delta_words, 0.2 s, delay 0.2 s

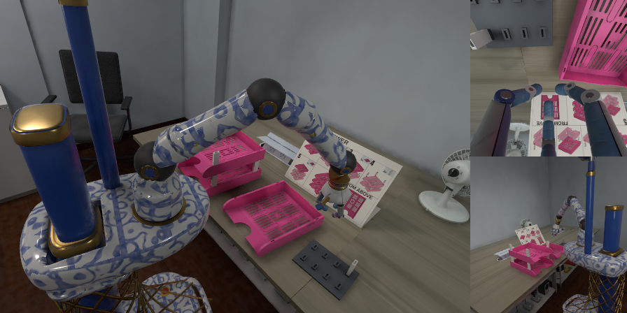R 412 658 687, 23 95 21, -21 -16 96, 26, tips 0 -21 147, 18 10 146, -18 10 146. Base. Camera 822, 5 56 83, 100 -10 0

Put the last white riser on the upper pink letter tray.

R right 49 down 29 near 104 tipaway 1 ccw 1 tipright 1 close 1t500500500i499499500m500500500 B500500500
